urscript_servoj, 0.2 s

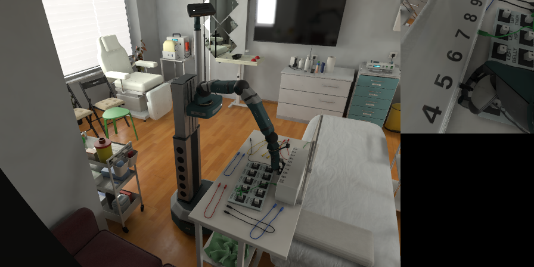R joints 22 69 74 20 94, 689 -217 895, 49 45 -75, -18 -79 -59, 4, tips 19 33 107, 19 58 109, 7 45 63. Torso joints 798. Base. Camera 770 -1611 1915, -37 79 -49, 91 41 -3
servoj([0.3815, 1.1974, 1.2866, 0.3435, 1.6442])
rq_move(245)
set_thumb([0.019, 0.033, 0.107])
set_index([0.019, 0.058, 0.109])
set_middle([0.007, 0.045, 0.063])
set_torso([0.798])
set_base([0.000, 0.000, 0.0000])

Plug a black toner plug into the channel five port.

servoj([0.3902, 1.1688, 1.3207, 0.3377, 1.6449])
rq_move(226)
set_thumb([0.019, 0.027, 0.107])
set_index([0.018, 0.064, 0.107])
set_middle([0.007, 0.045, 0.065])
